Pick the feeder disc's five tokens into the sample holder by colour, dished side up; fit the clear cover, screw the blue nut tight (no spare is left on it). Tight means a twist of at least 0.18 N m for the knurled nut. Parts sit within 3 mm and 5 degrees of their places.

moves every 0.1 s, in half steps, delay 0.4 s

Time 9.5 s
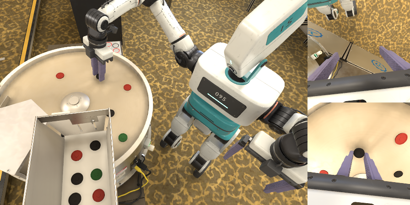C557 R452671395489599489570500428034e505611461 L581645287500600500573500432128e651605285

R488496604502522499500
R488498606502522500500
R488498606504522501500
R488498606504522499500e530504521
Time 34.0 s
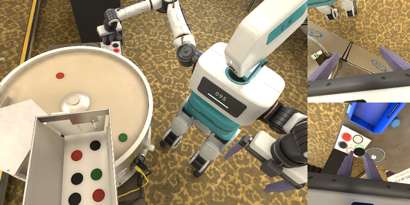C557 R445716499479590537413500450033e530635493 L581645287500600500573500432128e651605285

hold
hold
hold
R500520500
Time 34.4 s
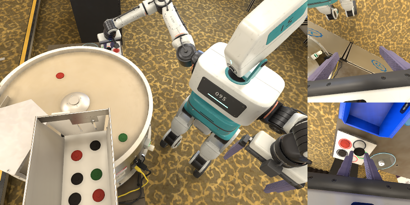C557 R444730503482590540409501458033e524639491 L581645287500600500573500432128e651605285

R500538502
R500534502
R500520502
R500510500
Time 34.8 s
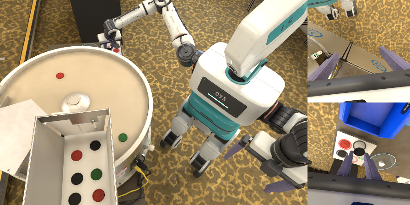C557 R445730503482590540409500458033e524639491 L581645287500600500573500432128e651605285

hold
hold
hold
R500498498
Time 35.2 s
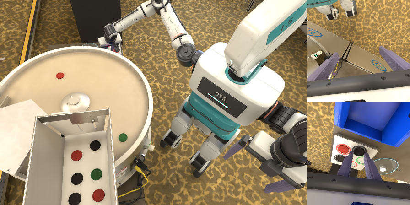C557 R444737503482590540409500458033e521640491 L581645287500600500573500432128e651605285

R502496499
R502498500
R500502500
R500504500
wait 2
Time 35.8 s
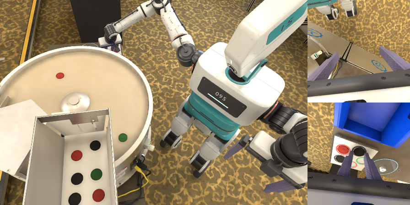C557 R445737503482590540409500458033e521640491 L581645287500600500573500432128e651605285

hold
R500500500500500500513
hold
hold
